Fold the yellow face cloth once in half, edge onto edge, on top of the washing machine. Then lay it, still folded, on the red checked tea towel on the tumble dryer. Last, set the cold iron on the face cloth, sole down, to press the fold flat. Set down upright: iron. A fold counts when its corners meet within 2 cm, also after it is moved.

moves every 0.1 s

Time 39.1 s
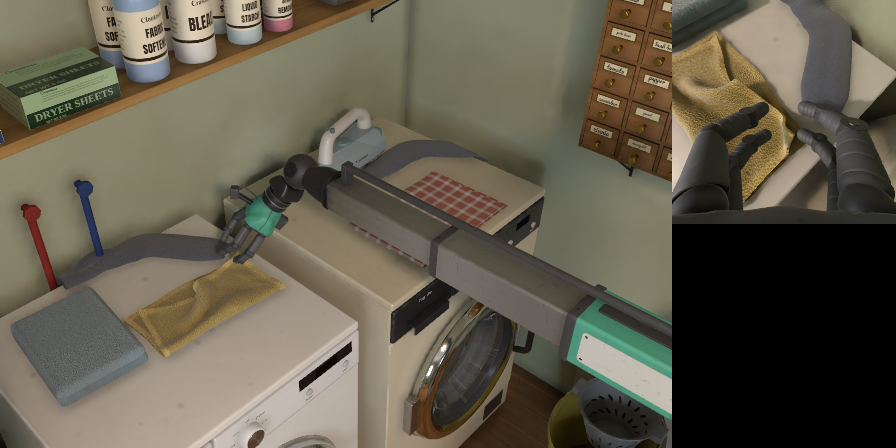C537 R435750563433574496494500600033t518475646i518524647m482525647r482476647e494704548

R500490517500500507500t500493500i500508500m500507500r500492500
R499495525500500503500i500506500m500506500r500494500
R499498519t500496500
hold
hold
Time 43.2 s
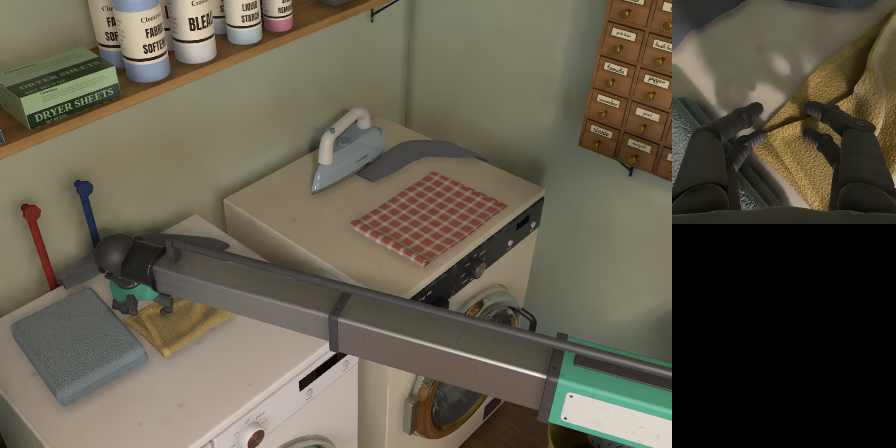C537 R395761530500589545600500501043t518471646i518530647m482530647r482470647e418706492

R504502501t500503500i500497500m500497500r500503500
R504501500t500502500i500499500m500499500r500501500
R504501500500500501500t500509498i500488497m500488497r500513497
R504500500t500502500i500497500m500499501r500503500
R504500500t500503501i500497501m500498502r500504501
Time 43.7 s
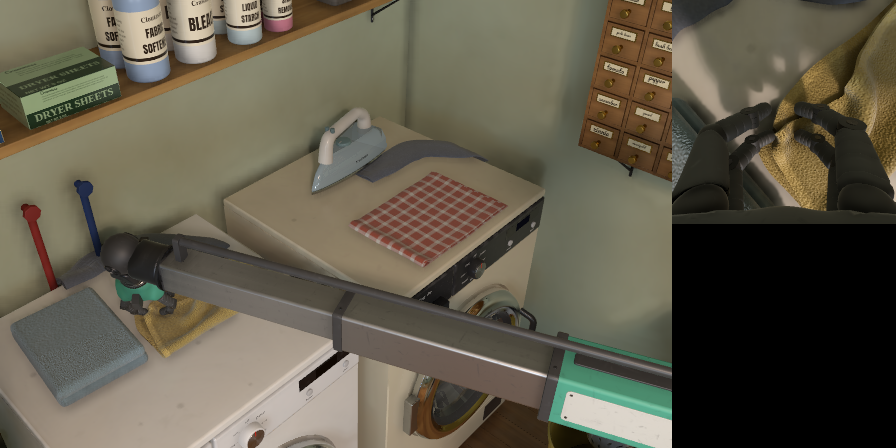C537 R397761530499590544600500501026t518478645i518520645m482520645r482480645e420706493

R504500500500500500500t500502502i500499502m500499503r500502502
R504500500t500507501i500497501m500499502
R504500500t500505500i500495500m500498502r500505500
R505500500t500506500i500495500m500498502r500506500
R505500500t500506500i500495500m500498502r500506500
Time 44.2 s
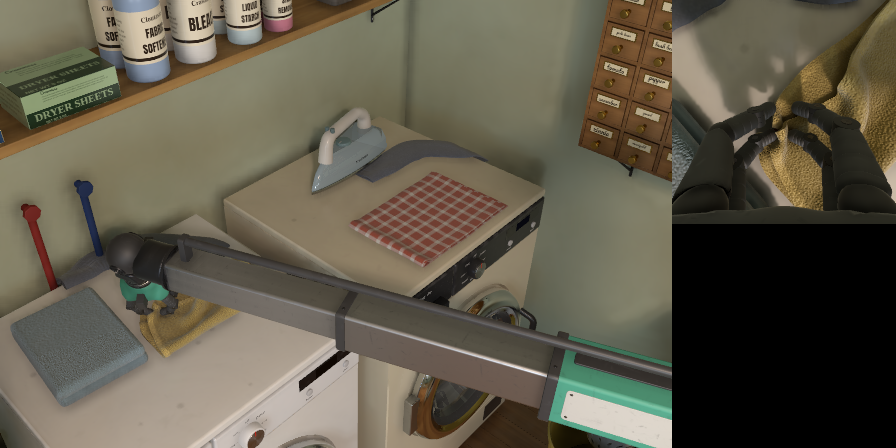C537 R399761530499590544600500500014t518485647i518516647m482511645r482484647e422706493

R504500500i500495500m500499502r500506500
Rt500505498i500493498m500496499r500508497
Rt500515493i500478490m500481491r500524489
Rt500505500i500495500m500498501r500502499
Rm500503502
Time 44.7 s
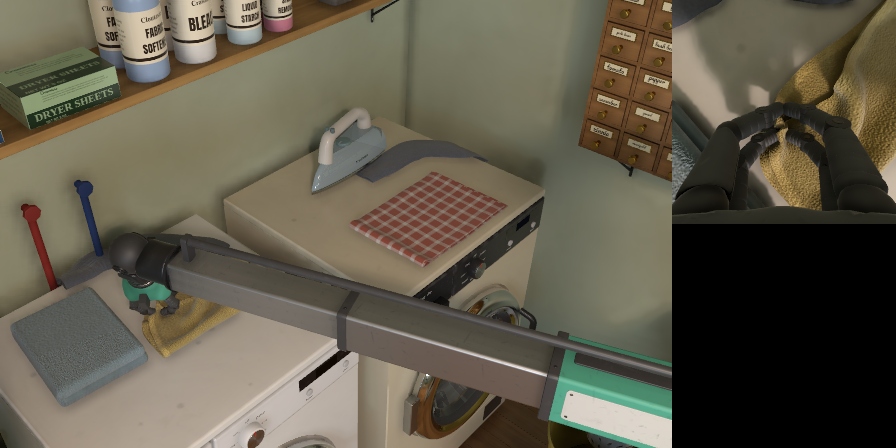C537 R400761530500590544600500500000t518493646i518507646m482508645r482485647e423706493

Rt500501502i500499502
Rt500504500i500496500
R500499500501500500500t500506500i500495500r500501500
R498494499506498500500t500506499i500494499
R497488497512497500500i500493499m500503501
R495485495514496500500t500515492i500479489m500483492r500520491
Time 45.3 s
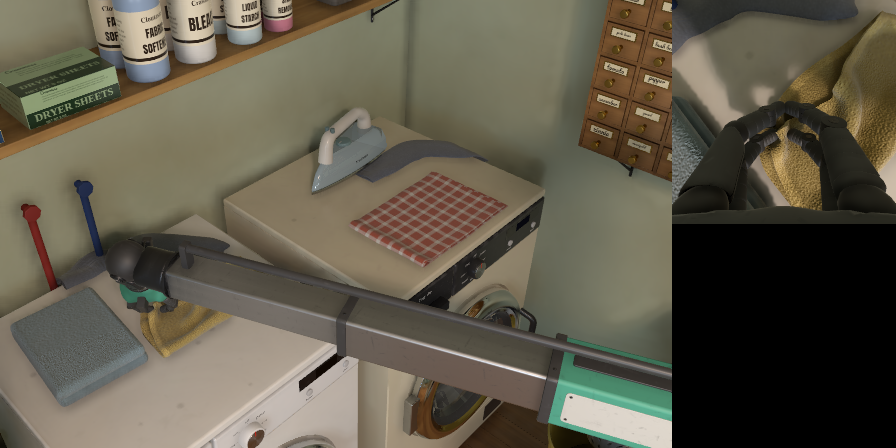C537 R399758529498584554600500504000t518495648i518507648m482511647r482486647e424706488

R494484496513496500500t500527483i500463475m500465479r500537479
R495490498509498500500t500536473i500453458m500456465r500545465
Ri500453459m500457466r500544466
hold
Rm500458467r500544467
Rt500534475
R499500500500499500500
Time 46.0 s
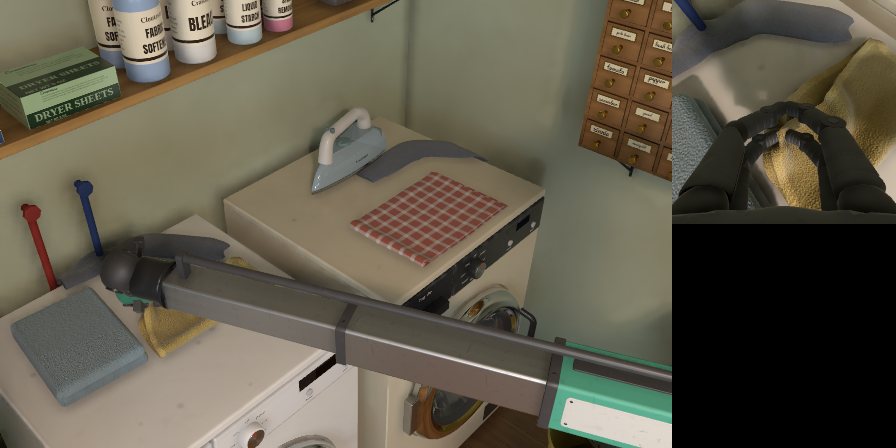C537 R398754529496578562600500506000t518497647i518506647m482507645r482489646e423706482

R490497498502496501500
R483494496504493501500
R487496496504495500500
hold
hold
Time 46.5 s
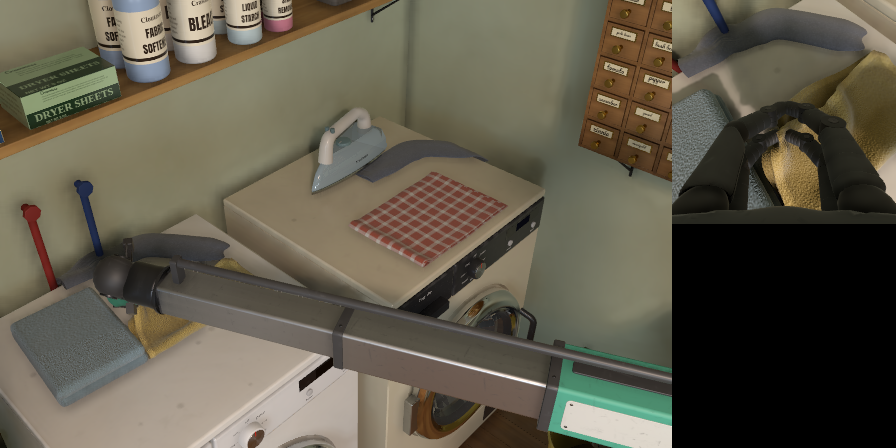C537 R393752528491575565599500513000t518497647i518506647m482507645r482489646e421706479

R500499500
hold
hold
R500508501493499499500
R501515502488499499500
R503515504487500499500
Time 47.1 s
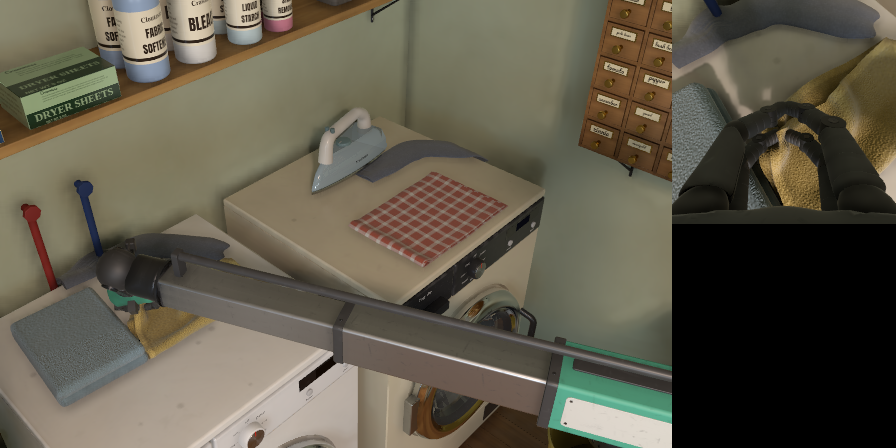C537 R393756528492582556599500514000t518497647i518506647m482507645r482489646e421706483

R505513502488500498500
R508509502492500499500
R510505501496500499500
R511501501
R510500502499500500500
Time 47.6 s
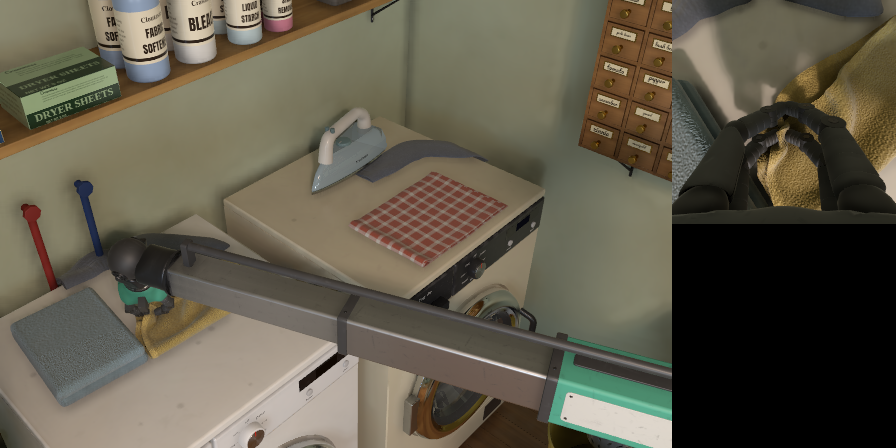C537 R398760529493588547599500514000t518497647i518506647m482507645r482489646e424706490

R510500502
R510501501
hold
R502500500
hold
hold
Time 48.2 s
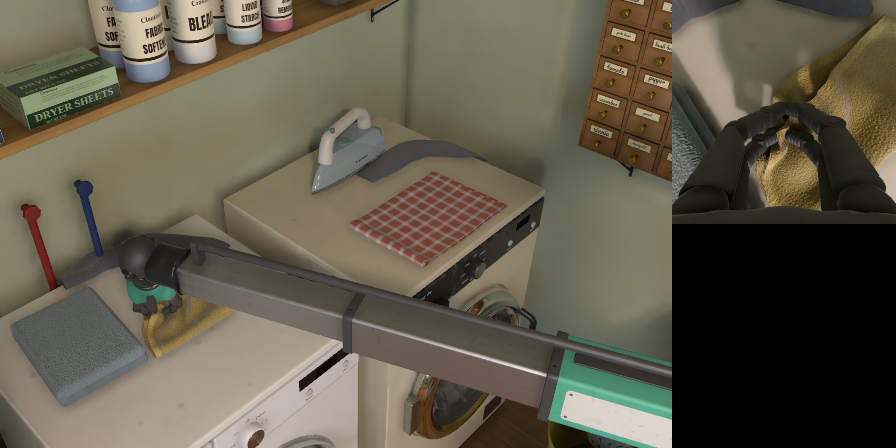C537 R401760529493588547599500514000t518497647i518506647m482507645r482489646e428706490

R496497499503500500500
R493493498507500501500
R493492497508500501500
R495492498507500501500t500533475i500454461m500459468r500543468
R496495499t500523484i500465474m500469479r500534479
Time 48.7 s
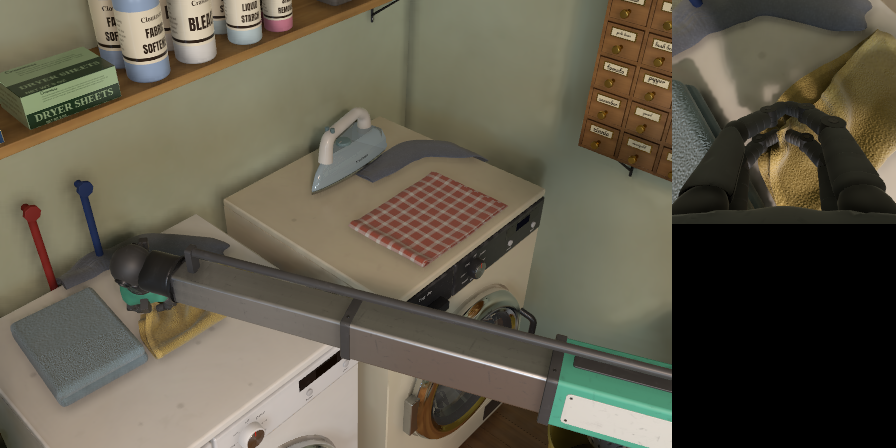C537 R398756528492583556599500514000t518497647i518506647m482507645r482489646e426706485

R498498499502500500500t500501495i500491492m500492495r500511494
Rt500485499i500511498m500511501r500493500
R500500500t500484500i500514500m500513501r500490500
Rm500514502r500490501
Rm500508501r500494501
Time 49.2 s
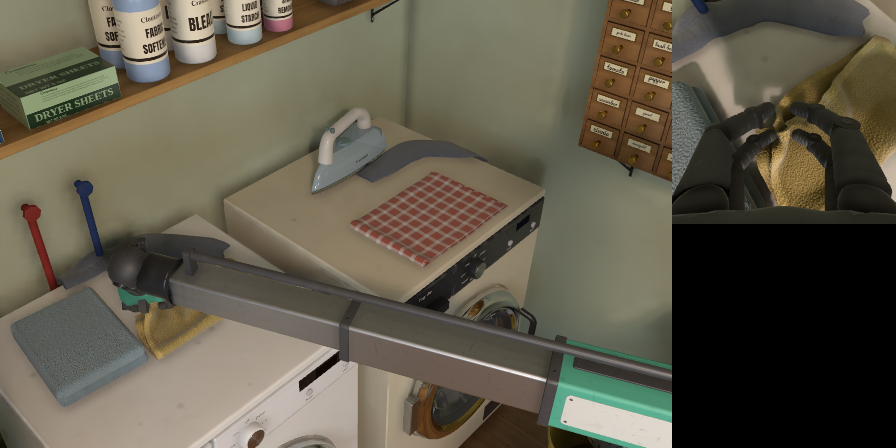C537 R398756528492582557599500514019t518481646i518517646m482519646r482481646e426706484

Rt500499501m500502501r500499501
R500499500501500500500t500496500i500505500m500503500r500497500
R500493499506500501500m500502500
R499486497511500502500t500496500i500505500m500503500r500496500
R497484497512500502500t500495500i500505500m500504500r500495500
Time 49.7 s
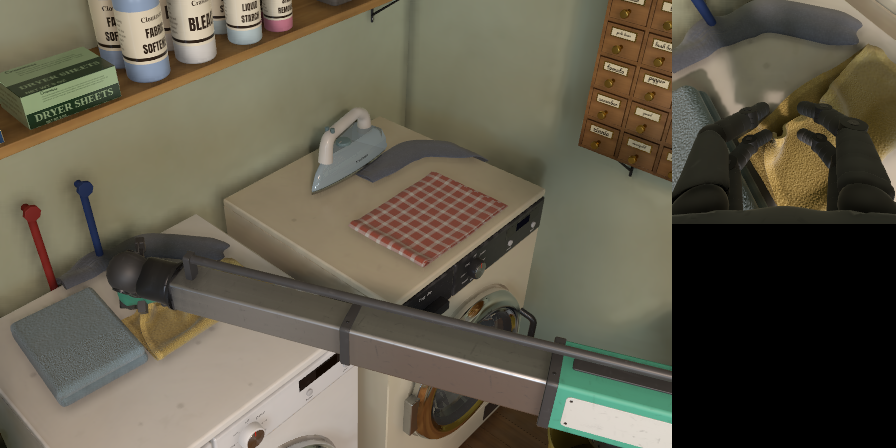C537 R398754528491578562599500514030t518477646i518523646m482523647r482477646e426706480

R494486498510500501500i500505500m500505500
R491489500508500501500t500494500i500506500m500506500r500494500
R488491500506500501500
R491495500m500503500
hold
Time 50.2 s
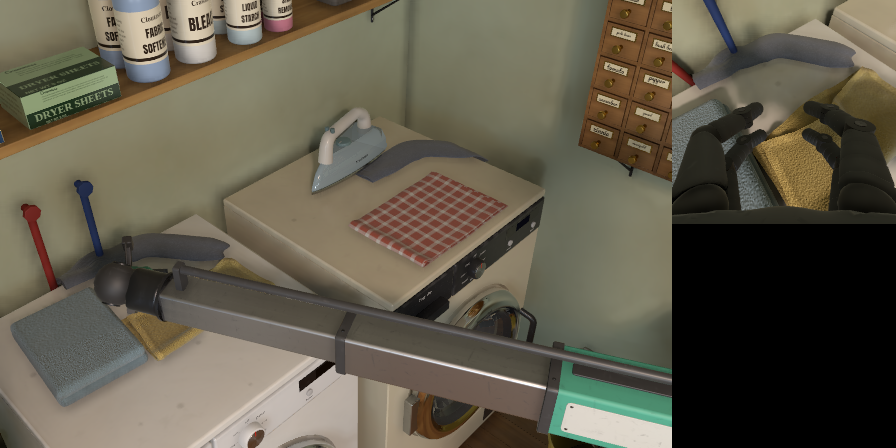C537 R393747528489567573599500514045t518469646i518530646m482530647r482470647e423706474

hold
hold
Rt500496500i500505500m500504500r500495500
Rt500487500i500513500m500513500r500487500
Rt500487500i500514500m500514500r500487500
Rm500510500r500490500
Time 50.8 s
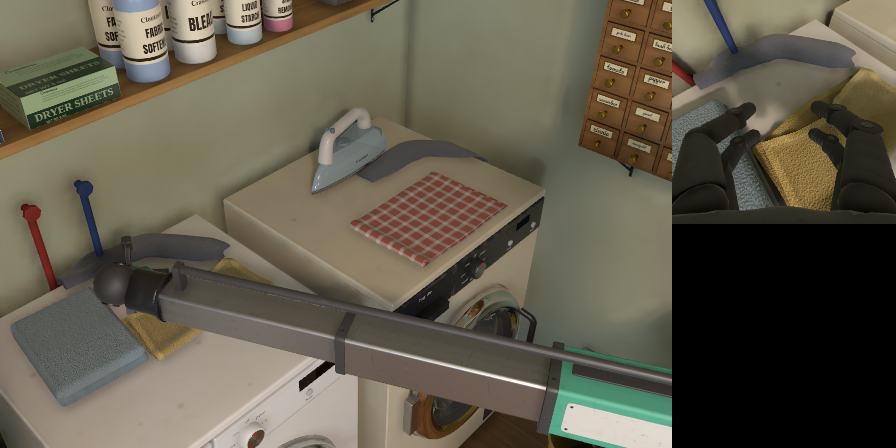C537 R393747528489567573599500514066t518459646i518540647m482540647r482460647e423706474

Rt500496500
hold
hold
hold
R509501502500496499500t500496500i500504500m500505500r500496500
R519501505499491499500
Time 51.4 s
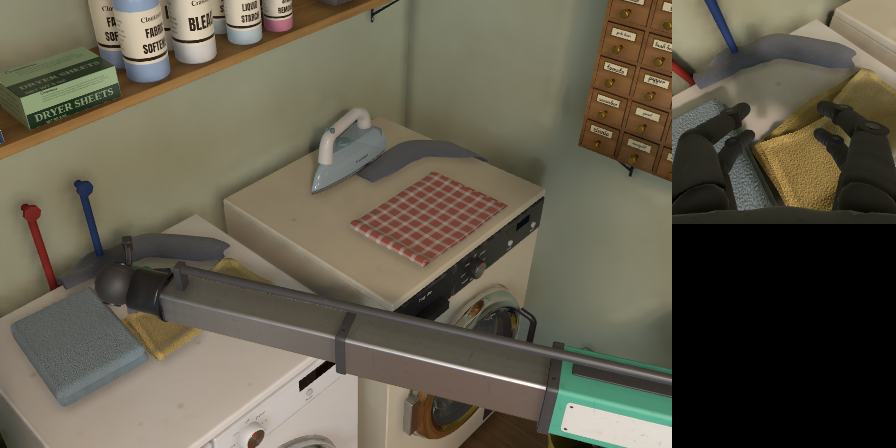C537 R393747528489567573599500515074t518455646i518545646m482545647r482455647e425706475

R523502506499489500500t500493500i500508500m500508500r500492500
R522503505498489500500t500497500i500504500m500503500r500496500
R521504506498489499500t500492500i500508500m500508500r500492500
R521504506497489499500t500497500i500503500m500503500r500497500
R518506505496490500500t500491500i500509500m500509500r500491500
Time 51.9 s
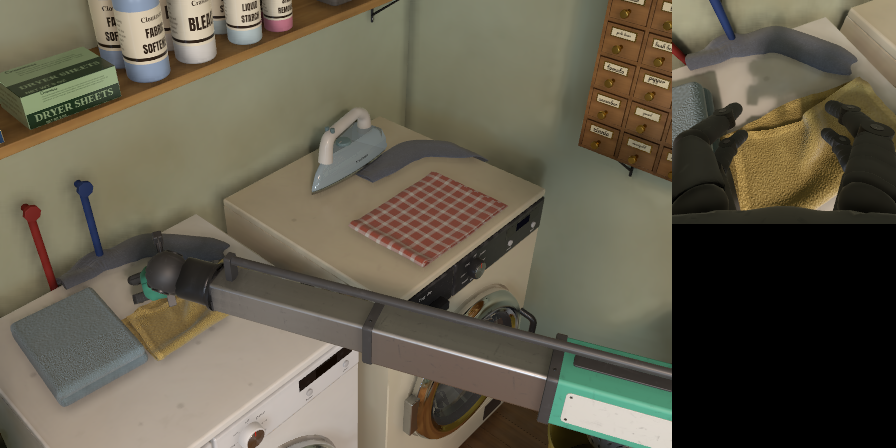C537 R406749531474570566593500537094t518445647i518555647m482555647r482445647e445706481

R516509506493492499500t500498500i500502500m500502500r500498500
R510515505489496497500t500492500i500508500m500508500r500492500
R504519505487499494500
R500517504487500494500
R499514502489500495500
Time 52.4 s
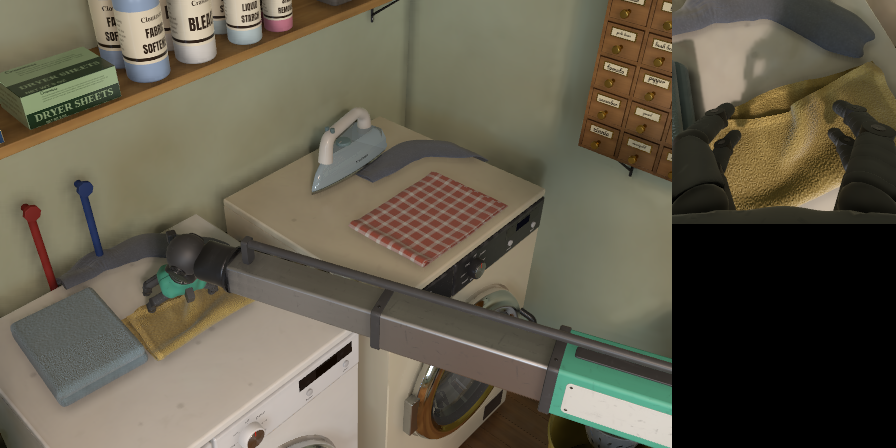C537 R410757533475583550590501543111t518436647i518563647m482563647r482437647e448706492

R499512502490500495500
R499510503491500495500t500498500i500502500m500502500r500498500
R499506501495500497500
R498502499498500499500t500497500i500504500m500504499r500496499
R497502499m500505499
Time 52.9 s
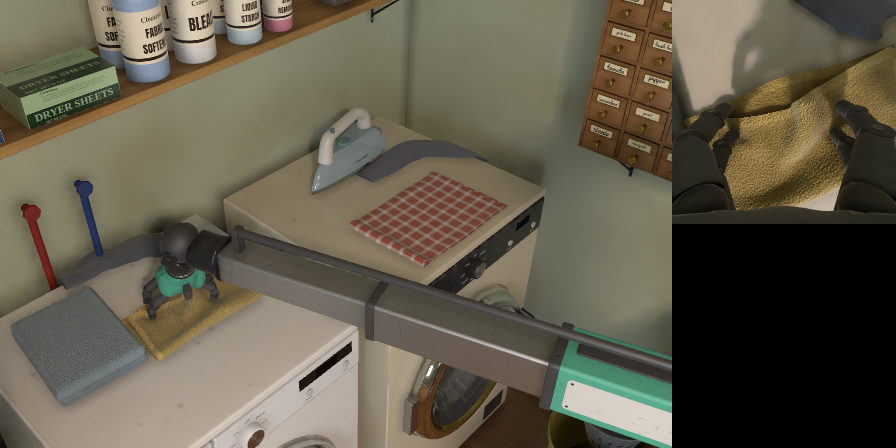C537 R410761534481590539590500543116t518434647i518566647m482565647r482435647e444706498

Rt500497500i500503500m500506499r500495499
R498501499i500502500r500495500
R497501499t500498500i500502500m500505500r500494500
R497501499t500498500i500502500m500505500r500494500
R497501499t500497500i500503500m500506500r500493499
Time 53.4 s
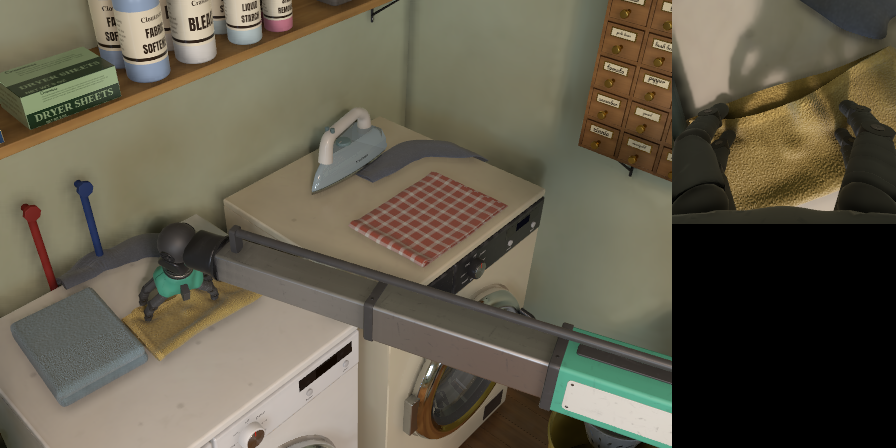C537 R409761533481590538590501543125t518430647i518570647m482571646r482430647e443706498

R497501499
R497501499m500505499r500494498
Rr500494498
Rm500503499
hold
Rm500502499
R499500500501501501500
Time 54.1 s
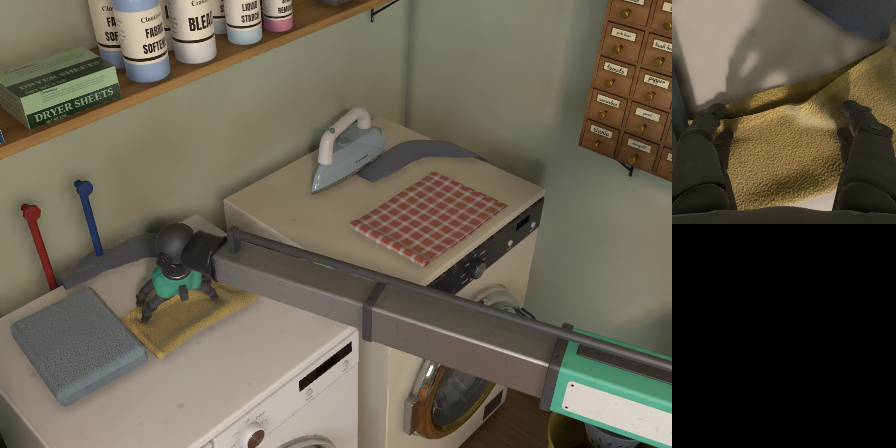C537 R409761533481590539590500543126t518427646i518573647m482574647r482427647e442706498

R500494499507501504500
R500487497513500507500t500502500i500498500m500498499r500500499
R501481497516500507500t500506502i500491503m500491503r500509503
R502479497515500507500t500503500i500497500m500496500r500505500
R502482497513499507500t500504500i500496500m500495500r500505500
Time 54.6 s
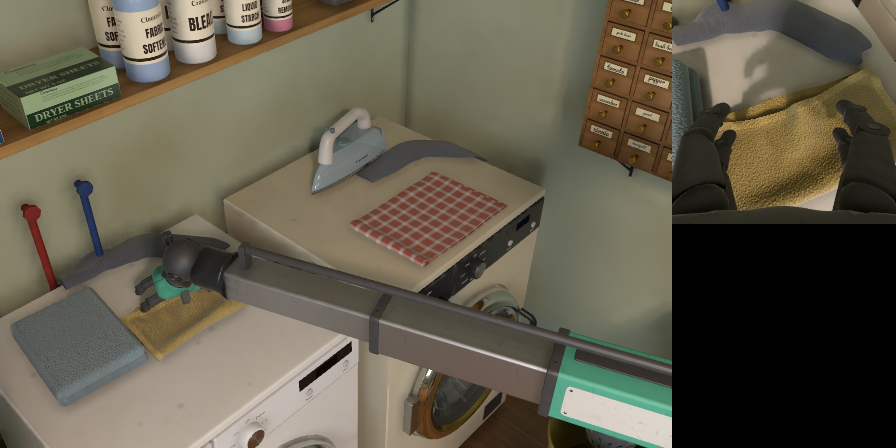C537 R409753532471576558590501544120t518432647i518567648m482569648r482431648e448706487

R504484498510498506500t500502499r500506499
R505488499508497504500t500502499i500497499m500497499r500504499
R506490499506495503500t500506500i500493500m500493500r500507500
R507492499505494502500t500507500i500497500m500496500
R507493499504495501500t500503500i500496500m500495500r500505500
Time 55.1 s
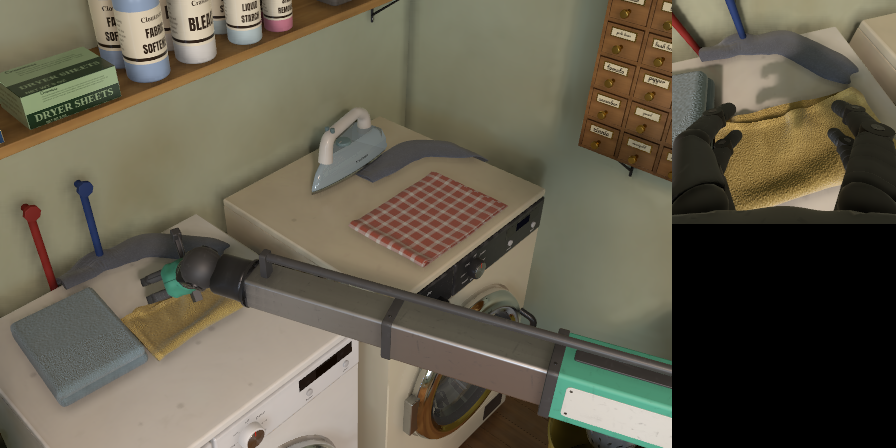C537 R412747531462567564586501551106t518439647i518562647m482562647r482439647e457706482

R504496500503497501500t500501500i500497500m500496500
Rt500501500
Rt500503500r500501500
Rt500506501i500490501m500489501r500512501
R502500501t500502500i500497500m500496500r500504500
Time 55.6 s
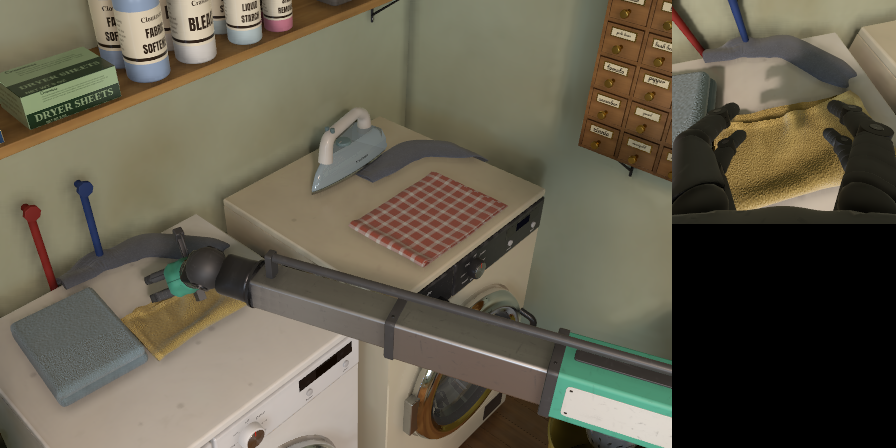C537 R412746532460565565585500552095t518443647i518555648m482554647r482447647e459706481

R510502509499498499500t500503500i500497500m500497500
R519503517499495498500i500498499m500497499r500502499
R524503521498494499500t500503499
R525504521498495499500t500507500i500497500m500496500r500504500
R524504521498495498500t500505500i500496500m500495500r500505500
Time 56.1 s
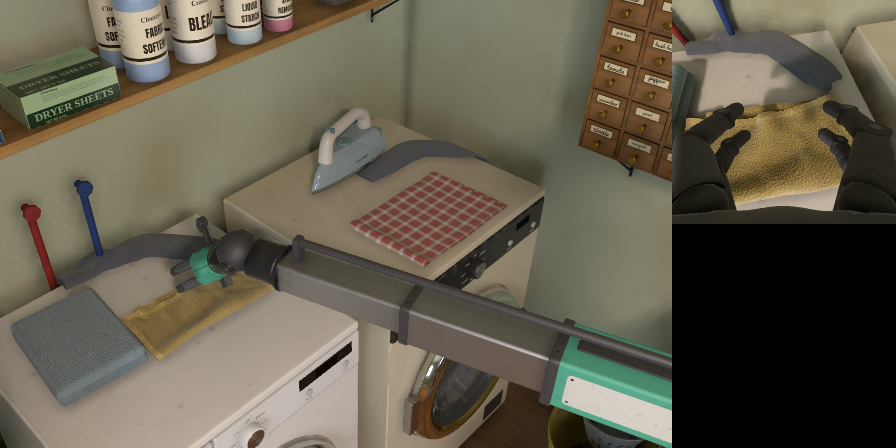C537 R423748541457568559581500559086t518449647i518551647m482549647r482450647e470706491

R523504521498494498500t500507500i500491500m500495500r500505500
R524503521498494499500t500508500i500496500m500495500r500505500
R524503521498494499500t500509500i500493500m500495500r500505500
R524503521498494499500t500507500m500495500r500505500
R522503519498495499500t500505500m500495500r500505500
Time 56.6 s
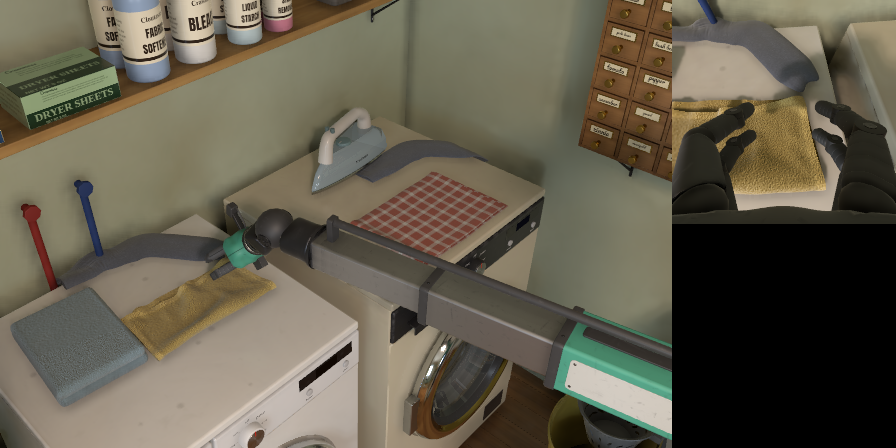C537 R436749553452571551573500568066t518460647i518542647m482542647r482458646e485706506

R514502512499497499500i500495500m500495500r500505500
Rt500507499i500489499m500489499r500511499
Rt500501500i500497500m500498500r500502500
Rt500499500
hold
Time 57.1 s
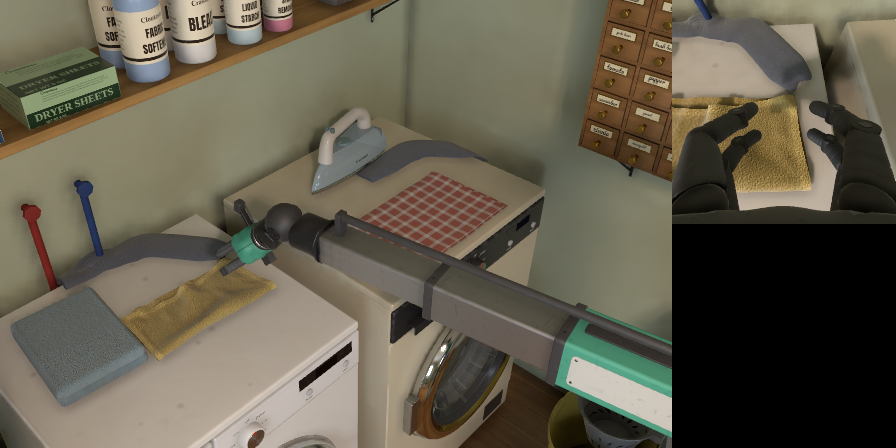C537 R438750555452572550572500569058t518463647i518537647m482537647r482463646e488706509

R500496500t500498500e499496500
R500491500e500491500
R500490500e500490500
R500494500e500494500
R500499500
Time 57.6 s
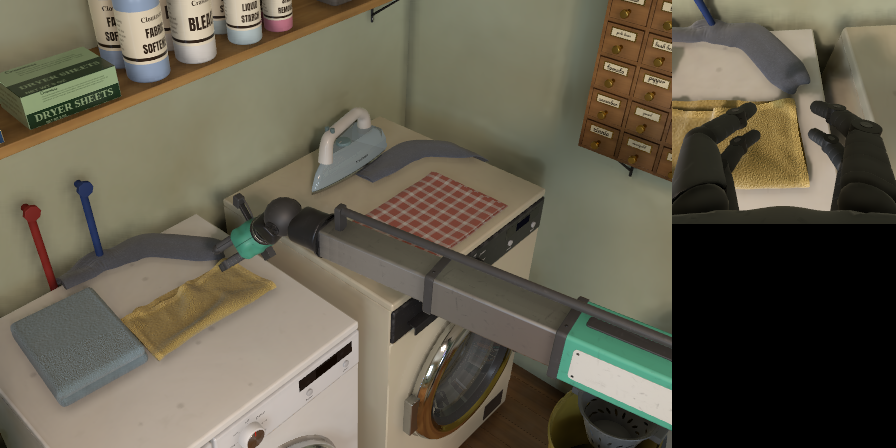C537 R438746555452572550572500569059t518462646i518538647m482538647r482462646e488702509

hold
hold
R503510501495500495500
R506519502490500491500
R504521502488501489500
R503518501488501489500
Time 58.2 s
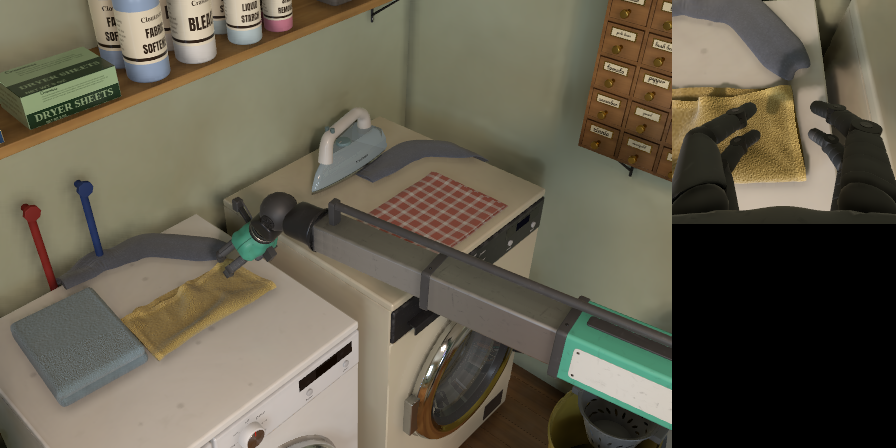C537 R440753555460582541572500569059t518462646i518538647m482538647r482462646e485703515

R501514501490500490500
R500511502491500492500
R499510501491500493500
R499510502490499493500
R499510502489499493500
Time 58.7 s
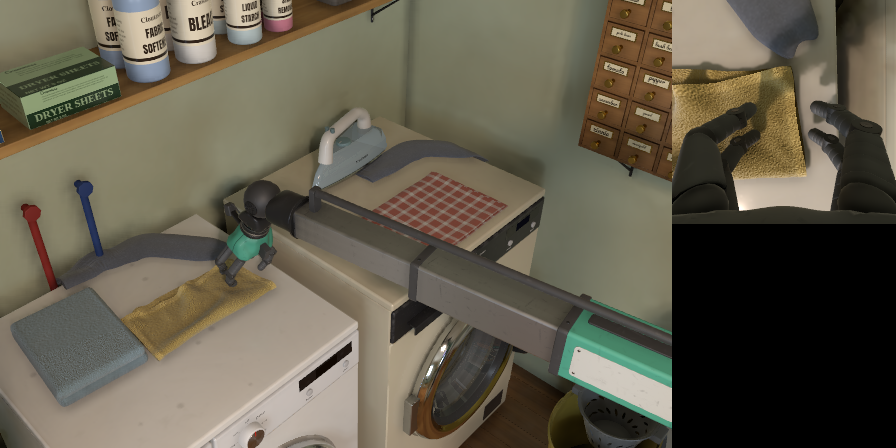C537 R441760555474593525572501569059t518462646i518538647m482538647r482462646e476702525

R499509502488500493500
R499507502486499492500
R498506502485499492500
R497506502487500491500
R497505500489500491500t500503500i500497500m500498502r500504501
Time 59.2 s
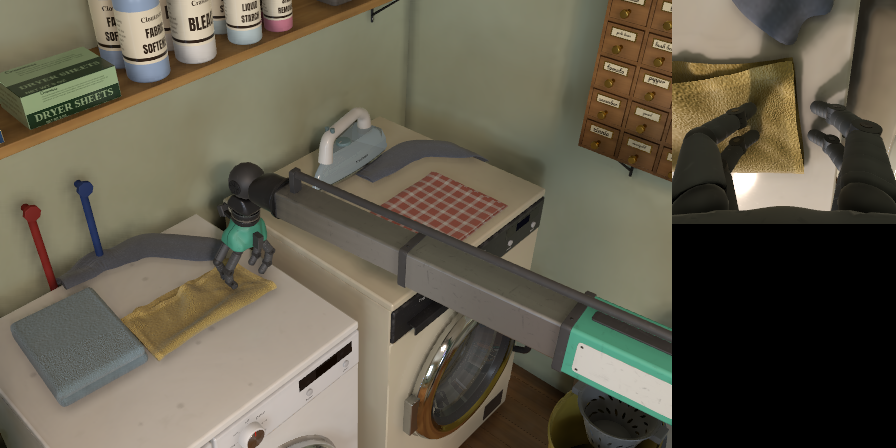C537 R441763556490599501572506569060t518462646i518538647m482537644r482461646e466702540

R497503498493500495500t500512499i500483497m500485500r500517498
R497503496497500499500t500524494i500466491m500468492r500534491
R496503495t500535487i500450479m500452479r500549479
R497501498t500533486i500458478m500458478r500543478
R497499498t500518494i500479491m500476490r500525489
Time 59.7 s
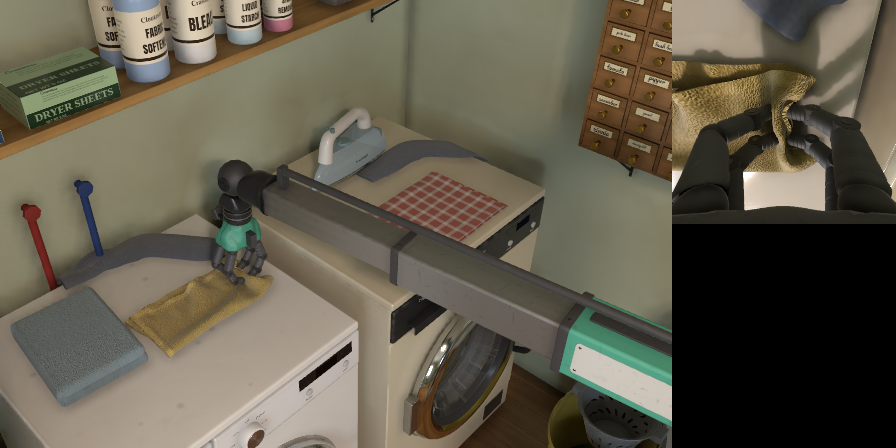C537 R439764555495600495572507569005t518486641i518507638m482510639r482488640e462703542

R497499497t500514497i500484495m500481494r500520493
R497500497t500508498i500490498m500488497r500513496
R496501497t500492504i500514507m500512506r500491505
R495501496t500490504i500516507m500514506r500489505
R495501496t500496503i500506504m500504503r500496503
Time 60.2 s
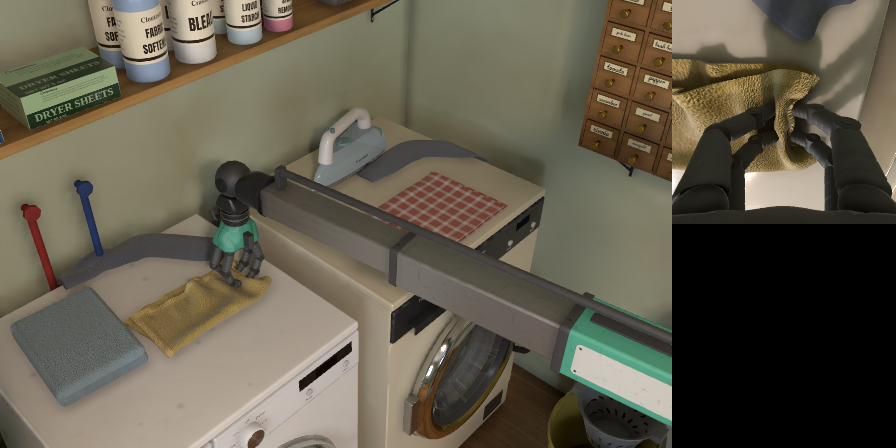C537 R438763553495600495572507569018t518484645i518517646m482518646r482485644e460702541

R495502496t500508498i500484494m500484494r500512496
R495502496t500519492i500469485m500469485r500527487
R496502497t500528485i500458473m500458473r500538476
R497501498t500527484i500462472m500459471r500538474
R496501497i500462473
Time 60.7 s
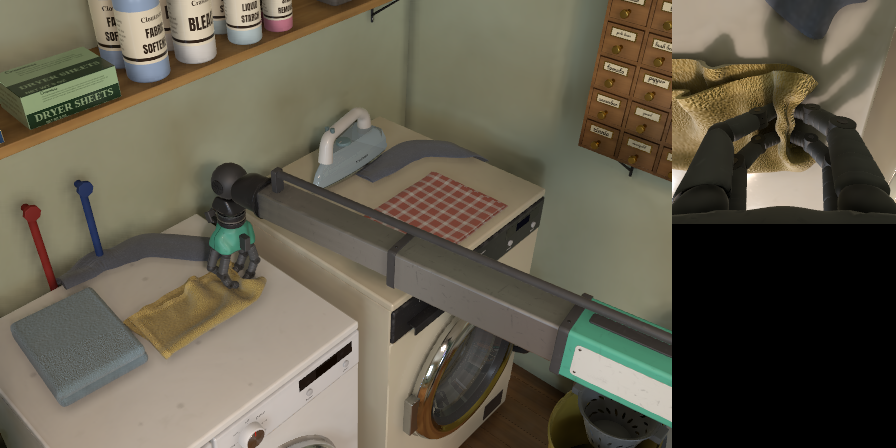C537 R436764551494600495572507569004t518489643i518509643m482511644r482490643e459702539

R496501497m500460472r500538475
R497501498
hold
Rt500526484i500461472
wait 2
R499499500
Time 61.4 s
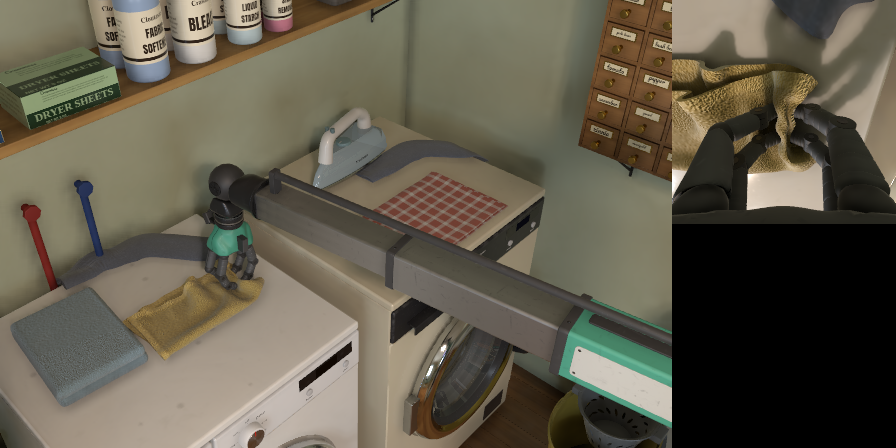C537 R435764551495600495572507569004t518490643i518509643m482512644r482490643e458702539

R499494500e499493499
R499488500m500459471r500538474e499488499
R500487500t500524486i500464475m500461474r500535477e500488500
Rt500519491i500471483m500468482r500528484
Rt500513494i500478489m500476488r500520490
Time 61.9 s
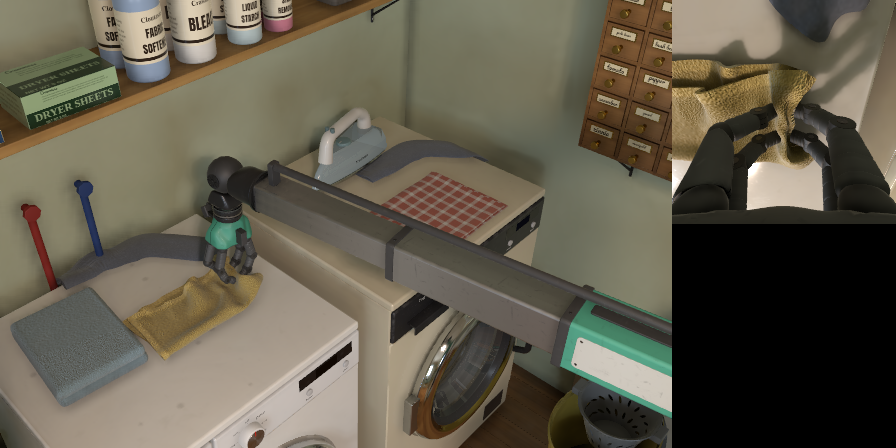C537 R435759551495600495572507569004t518489643i518509644m482512644r482490643e458698538

Rt500510496i500483492m500481491r500516493
Ri500482492m500480491
hold
R500500500501500499500r500518492
R503500502503501493500t500512495m500479490
R507500505506503486500i500482491
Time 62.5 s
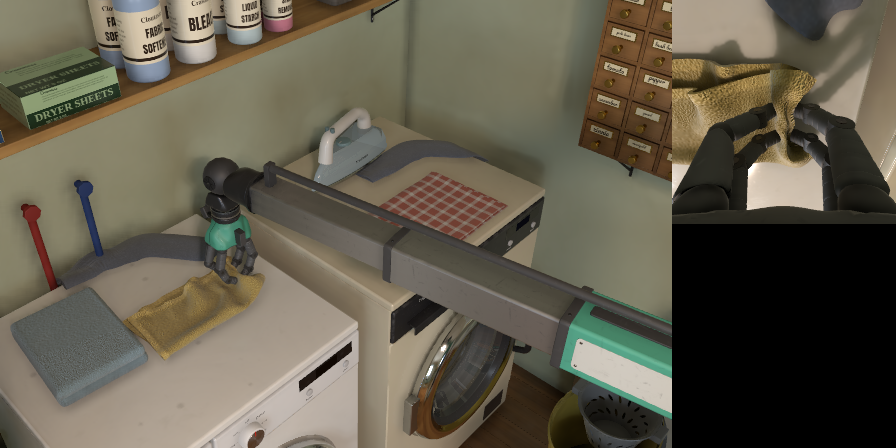C537 R436759551502600499573500568005t518488644i518509645m482513645r482490644e456698538

R509498507508504484500
R511495506508503484500i500481491m500478490
R514492506509503483500
R517490507509504483500
R520487508510503484500i500480490m500477489r500518492
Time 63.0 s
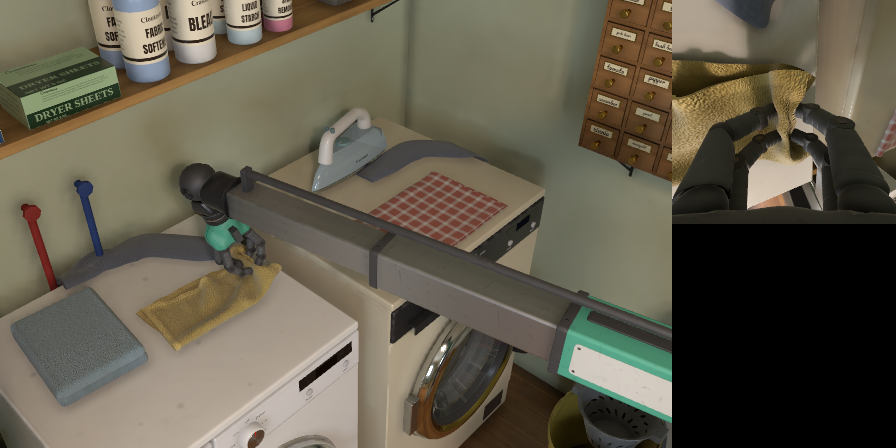C537 R445756556533594514572466560005t518489644i518510645m482513646r482491644e446698534

R523485509510502485500t500512495
R528483510511502485500
R534481512511501486500
R540481511511500487500i500479489
R545481511511499489500m500476488
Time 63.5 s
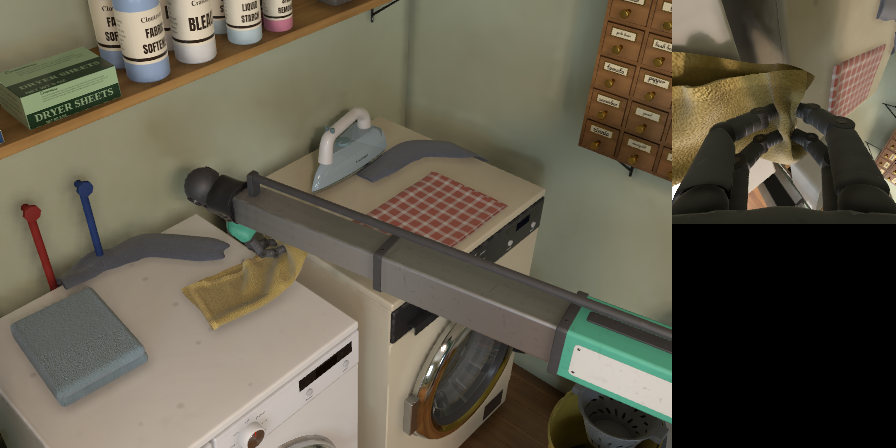C537 R464746562555578531561437549005t518490644i518511646m482514647r482492643e449698530

R548482510510499491500
R549483508509499492500
R550485508508498493500
R550486509507498494500
R551488510506499495500
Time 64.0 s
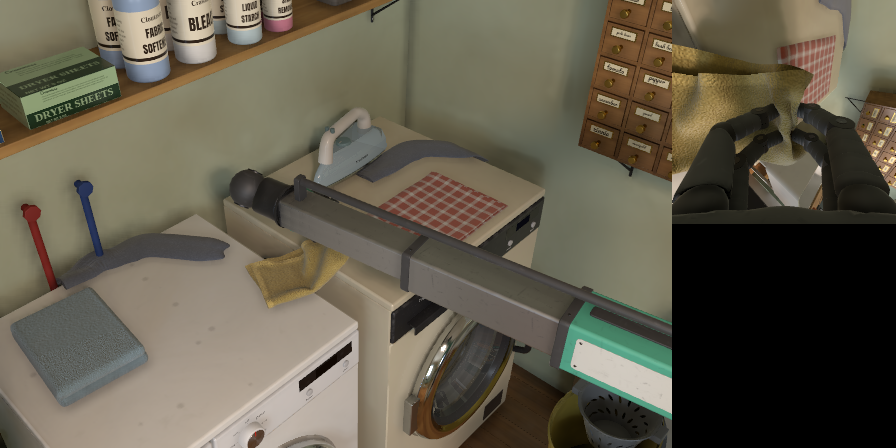C537 R492737568563564544551423539005t518490644i518511646m482514647r482492643e471698526

R550489513506499496500
R550492518505499498500
R547496522503498499500
R546498526502497500500
R545499527501495500500
